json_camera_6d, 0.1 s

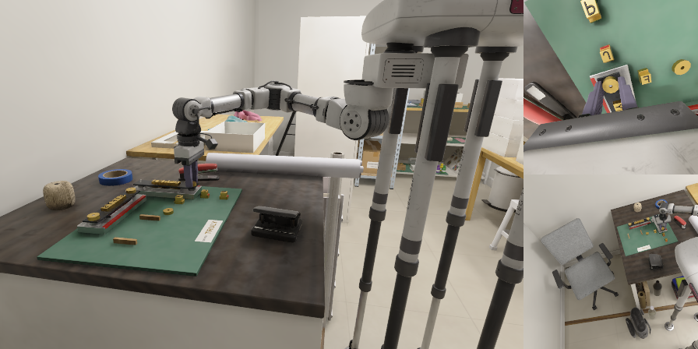R -221 21 980, -1 94 34, -23 33 -92, 27. Base. Camera 404, 1 -94 -33
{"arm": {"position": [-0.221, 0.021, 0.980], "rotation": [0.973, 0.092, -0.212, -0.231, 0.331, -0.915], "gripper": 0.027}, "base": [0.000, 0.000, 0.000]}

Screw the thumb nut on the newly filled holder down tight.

{"arm": {"position": [-0.221, 0.021, 0.980], "rotation": [0.756, 0.232, -0.612, -0.654, 0.247, -0.715], "gripper": 0.017}, "base": [0.000, 0.000, 0.000]}
